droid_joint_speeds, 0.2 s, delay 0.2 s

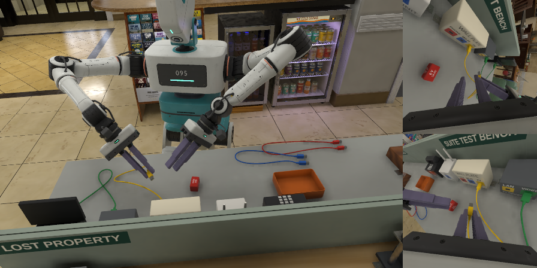R joints 109 39 -115 97 -52 43 12, 511 -42 101, 11 62 -78, 50 -71 -49, 14. L joints 135 34 -143 124 57 -11 -20, 485 41 119, 45 -59 -67, 52 -45 73, 28. Torso joints 269. Base. Camera 1158 304 762, -79 -18 -59, -19 98 -5

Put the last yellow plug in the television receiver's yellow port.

[0.25, -0.13, -0.29, 0.11, -0.37, -0.22, 0.45, 1.00, 0.09, 0.13, 0.14, -0.03, 1.71, -0.61, -1.57, 0.78, 0.004, 0.000, 0.000, 0.00]
